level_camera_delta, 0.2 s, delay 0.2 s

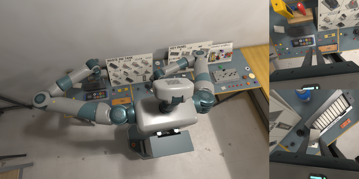R 180 1175 499, 0 100 0, 73 0 -68, 42. L -272 1005 471, 0 100 0, 99 0 16, 16. Base. Camera 1265, -1 92 38, 100 1 0

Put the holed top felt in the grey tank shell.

R553504526501554499491 L500500500 B500500500
